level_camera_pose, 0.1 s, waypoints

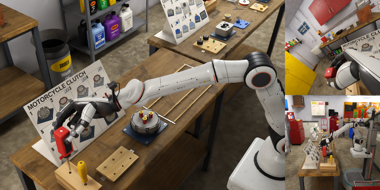R -269 822 762, -56 38 -74, -77 10 63, 36, tips 16 39 179, 32 95 177, 5 98 175, -14 57 94, -30 56 84. Base. Camera 1108, 0 65 76, 100 0 0
R433705440444538426423510563036t500500500i500500500m500500500r500500500l500500500 B500500500

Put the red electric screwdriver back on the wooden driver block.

R432709441444537426423510563022t503532492i499486496m501483494l500500501
